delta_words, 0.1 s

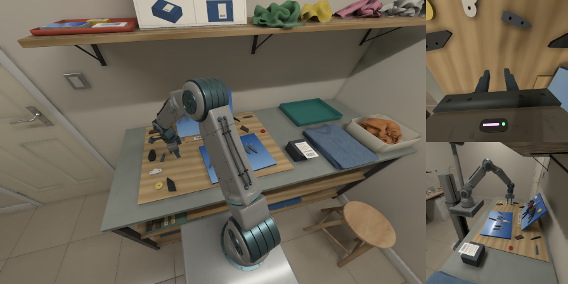R -201 636 505, 12 99 3, -32 1 95, 32. Base. Head -14 47. Camera 1542, 0 73 68, 100 0 0

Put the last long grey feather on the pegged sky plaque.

R left 35 down 5 away 5 tipnear 1 ccw 23 tipleft 3 B500500500 E500500
